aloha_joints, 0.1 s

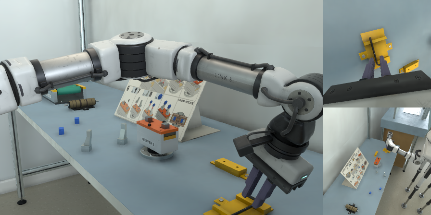R joints -4 101 100 84 -98 -103 102, 704 -265 840, -1 38 -93, -1 93 38, 17. Torso joints 549. Base. Camera 263 -594 1141, 55 80 -24, 82 -57 0
[-0.076, 1.770, 1.750, 1.465, -1.714, -1.795, 1.777, 0.15, 0.549, 0.000, 0.000, 0.000]

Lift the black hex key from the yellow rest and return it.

[-0.075, 1.748, 1.761, 1.468, -1.695, -1.779, 1.772, 0.12, 0.549, 0.000, 0.000, 0.000]
